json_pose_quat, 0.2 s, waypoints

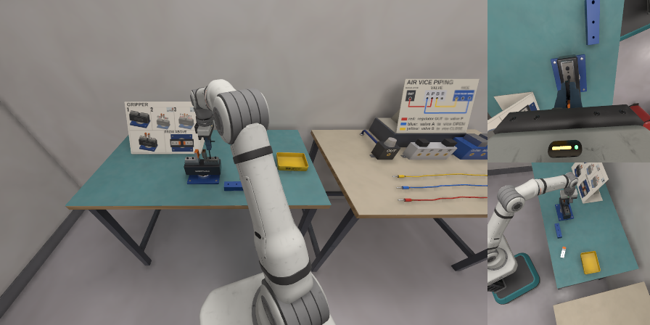R 679 91 188, 1 1 -100, -94 33 0, 4. Base. Head -17 41. Camera 4 126 669, 72 -21 -66, -29 -96 0
{"arm": {"position": [0.679, 0.091, 0.188], "rotation": [0.004, -0.580, 0.815, 0.001], "gripper": 0.004}, "base": [0.000, 0.000, 0.000], "head": [-0.290, 0.722]}

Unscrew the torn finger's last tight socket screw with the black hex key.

{"arm": {"position": [0.679, 0.092, 0.188], "rotation": [0.003, -0.374, 0.928, 0.000], "gripper": 0.000}, "head": [-0.290, 0.721]}
